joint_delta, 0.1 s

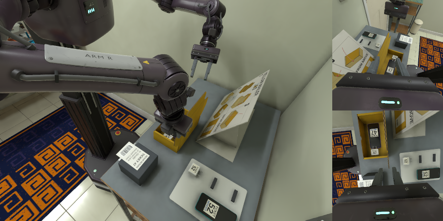R joints 90 54 -109 101 -57 2 -116, 499 -214 214, 9 25 -96, 95 -32 0, 26. L joints 55 39 -55 85 -69 15 -147, 534 33 301, -4 -77 -63, -100 5 -1, 46. Torso joints 937. Base. Camera 541 -556 682, -16 67 -72, 96 28 5

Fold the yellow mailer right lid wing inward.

R499498498490501502494500 L550425446461495483499500 B500500500
